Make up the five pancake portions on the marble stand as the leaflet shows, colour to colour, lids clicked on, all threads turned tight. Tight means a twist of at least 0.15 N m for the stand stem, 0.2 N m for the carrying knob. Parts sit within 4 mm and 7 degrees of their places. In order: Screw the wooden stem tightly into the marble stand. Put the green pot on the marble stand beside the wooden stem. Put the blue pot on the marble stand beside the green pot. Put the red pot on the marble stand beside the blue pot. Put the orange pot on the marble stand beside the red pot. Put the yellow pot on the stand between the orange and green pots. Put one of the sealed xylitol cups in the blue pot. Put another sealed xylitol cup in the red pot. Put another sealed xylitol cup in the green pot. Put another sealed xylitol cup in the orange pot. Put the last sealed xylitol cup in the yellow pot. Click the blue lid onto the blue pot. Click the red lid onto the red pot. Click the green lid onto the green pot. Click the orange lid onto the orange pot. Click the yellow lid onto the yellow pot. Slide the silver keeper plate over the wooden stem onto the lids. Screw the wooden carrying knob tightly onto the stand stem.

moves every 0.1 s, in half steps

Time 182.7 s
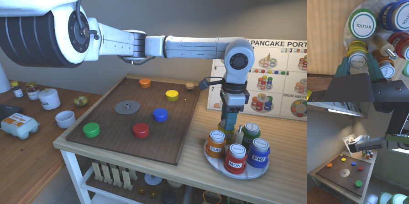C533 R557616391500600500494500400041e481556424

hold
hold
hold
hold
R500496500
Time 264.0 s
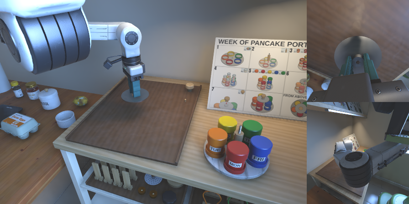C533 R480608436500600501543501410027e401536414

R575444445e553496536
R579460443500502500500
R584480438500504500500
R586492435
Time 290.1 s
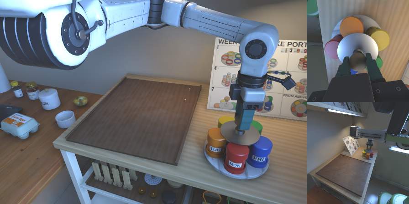C533 R561603375500600500517500598038e497528424

R500500500500564500500
hold
R500500500500504500500
hold
R500500500500500500510
hold
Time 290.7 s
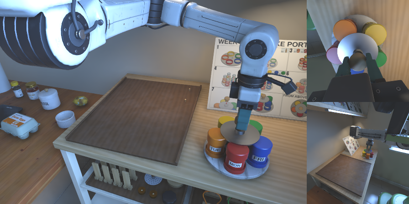C533 R561603375500600500536500593038e497527424

hold
hold
hold
hold
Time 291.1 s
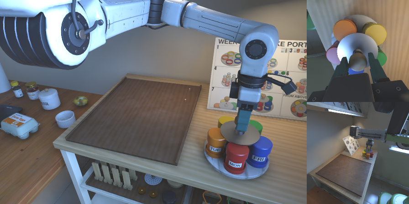C533 R561603375500600500536500593048e497527424

R498500499500492500500
R500500500500456500500e500498500
R500498500500416500500
R500498500500396500500e500500500
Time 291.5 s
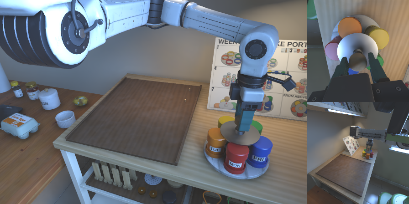C533 R561603375500600500505500600048e497528424

R500500500500394500500
R500500500500394500500
R500500500500392500500e497510501
R500498500500392500500
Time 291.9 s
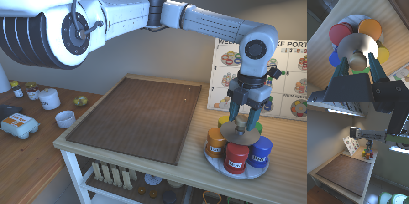C533 R561603375500600500433500574048e497529424

R500498500500392500500e501506498
R497500501500392500500
R497500501502392501500e497508501
R498500499502392501500
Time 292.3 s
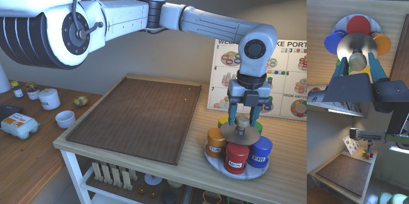C533 R561603375500600500400500505048e496531425

R501500498500392500500e501508498
R498500499500392500500
R498498499500392500500e497508501
R499498497500392500500
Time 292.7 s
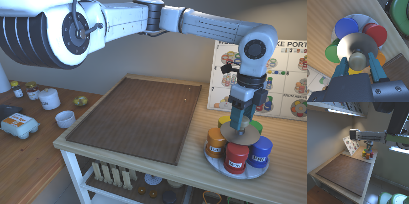C533 R561603375500600500427500432048e495533424

R501500498500392500500e497510501
R500500500500394500500
R500500500500394500500
R499498497500392500500e499516497
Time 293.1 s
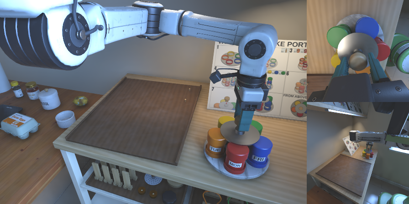C533 R561603375500600500486500401048e495537424

R499500497500392500500
R500500500500392500500e499512497
R500500500500392500500
R500498500500392500500e499514497
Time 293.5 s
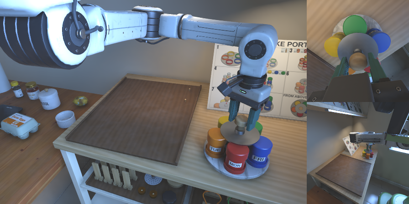C533 R561603375500600500569500427048e495540424

R501500498500392500500
R501500498500392500500e500518496
R500500500500392500500
R500498500500392500500e498518496
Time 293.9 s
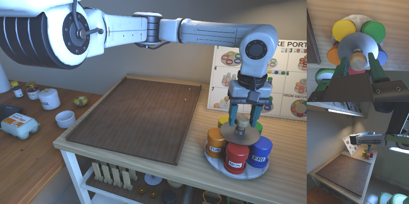C533 R561603375500600500599500488048e494544423

R500500500500392500500
R502498501500394500500e498520496
R500500500500400500500
R500500500500436500500
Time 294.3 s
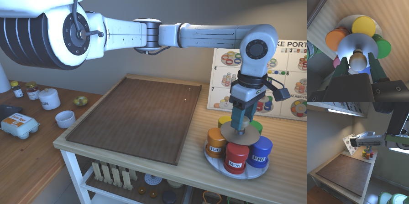C533 R561603375500600500573500568048e494548422

R500500500500476500500
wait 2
R498500499500500500460
R498500499500500500460
R500498500500500500460
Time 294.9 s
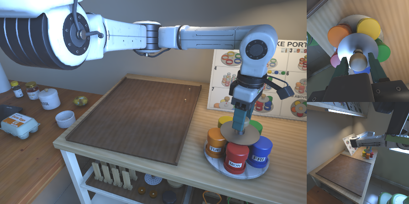C533 R561603375500600500565500576048e493550422

hold
hold
R501500498500500500460
hold
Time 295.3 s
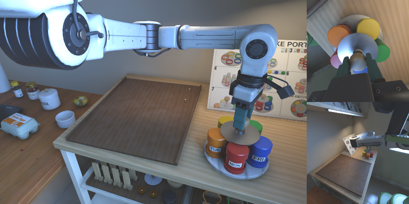C533 R561603375500600500565500576038e493549422

hold
R500500500500508500500
R498500499500544500500e500486504
R498500499500584500500
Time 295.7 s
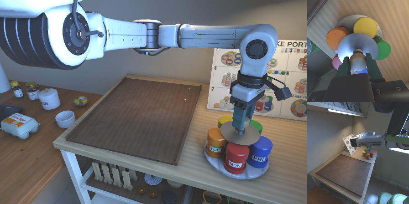C533 R561603375500600500580500560038e494548422

R498500499500604500500e504474505
R499500497500608500500
R498500499500608500500e501478505
R498500499500608500500
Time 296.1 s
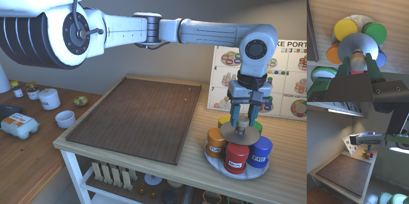C533 R561603375500600500599500486038e494543423

R498500499500608500500e502478504
R498500499500608500500
R498500499500608500500
R498500499500608500500e503482502
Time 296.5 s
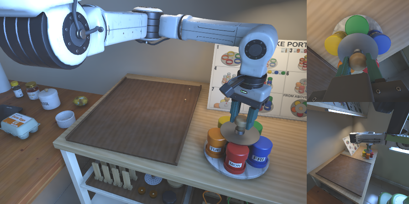C533 R561603375500600500559500420038e495540424

R498500499500608500500
R498500499500608500500e504482500
R498500499500608500500
R498500499500608500500
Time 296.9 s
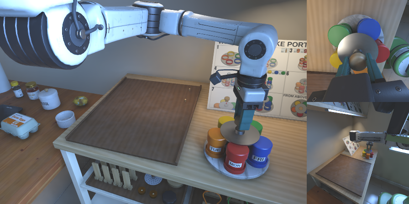C533 R561603375500600500485500401038e495536424

R498500499500608500500e504482500
R500500500500608500500
R500500500500608500500
R500500500500608500500e502486501
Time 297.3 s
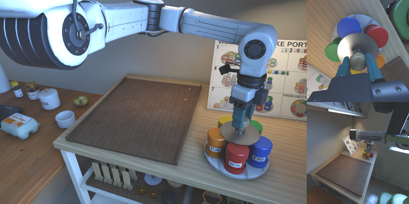C533 R561603375500600500425500434038e495533425

R500500500502608501500
R500500500502608501500
R500500500500608500500e503490499
R500500500500608500500
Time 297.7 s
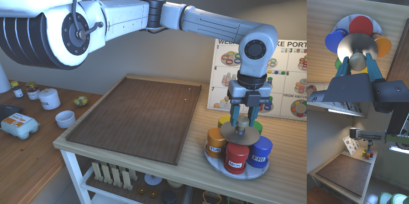C533 R561603375500600500401500517038e496531424

R500500500500608500500
R500500500500608500500e503490499
R500500500500608500500
R500500500500608500500
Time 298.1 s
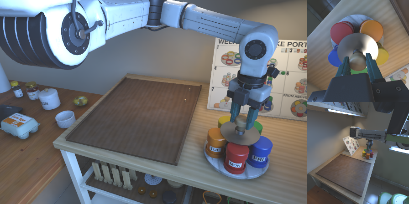C533 R561603375500600500443500582038e497529424

R500500500500608500500e503490499
R500500500500608500500
R501500498500608500500
R501500498500600500500e503494499
